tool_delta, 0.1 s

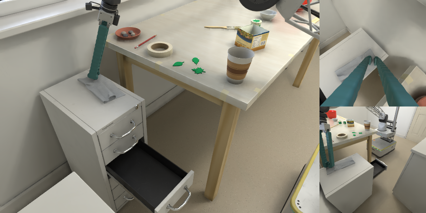R -318 591 970, -36 93 0, 1 0 100, 13. Camera 1248, -1 64 77, 100 1 0

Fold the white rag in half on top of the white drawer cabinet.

R500500500500500500517
